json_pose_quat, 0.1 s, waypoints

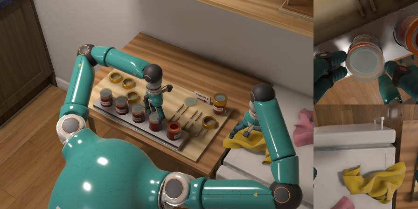R 375 -344 236, 0 1 -100, 0 100 1, 126, tips 0 -75 146, 12 74 147, -12 74 147. L 391 74 111, 1 1 -100, -44 -90 -1, 49, tips 0 34 146, 12 -32 147, -12 -32 146. Base. Camera -513 -597 1383, 55 40 -73, 56 -83 -4
{"right": {"position": [0.375, -0.344, 0.236], "rotation": [0.001, 0.001, 1.000, 0.003], "gripper": 0.126, "thumb": [0.000, -0.075, 0.146], "index": [0.012, 0.074, 0.147], "middle": [-0.012, 0.074, 0.147]}, "left": {"position": [0.391, 0.074, 0.111], "rotation": [0.004, -0.974, 0.225, -0.003], "gripper": 0.049, "thumb": [0.000, 0.034, 0.146], "index": [0.012, -0.032, 0.147], "middle": [-0.012, -0.032, 0.146]}, "base": [0.000, 0.000, 0.000]}

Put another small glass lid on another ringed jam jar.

{"right": {"rotation": [0.000, 0.001, 1.000, 0.001]}, "left": {"rotation": [0.003, -0.976, 0.220, -0.002], "gripper": 0.056, "thumb": [0.000, 0.038, 0.146], "index": [0.012, -0.036, 0.147], "middle": [-0.012, -0.037, 0.146]}, "base": [-0.001, 0.000, 0.000]}
